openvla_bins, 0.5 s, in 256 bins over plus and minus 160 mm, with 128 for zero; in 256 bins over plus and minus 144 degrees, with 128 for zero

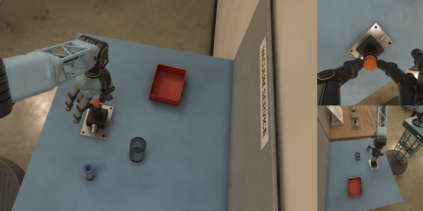R -229 -15 1312, -10 53 84, -81 44 -38, 25, tips 0 -26 176, 30 94 176, 0 23 178, -30 95 176. Camera 2078, 10 -54 -84

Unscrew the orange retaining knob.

128 129 128 128 126 125 59 128 122 128 128 128 128 128 135 128 128 128 128
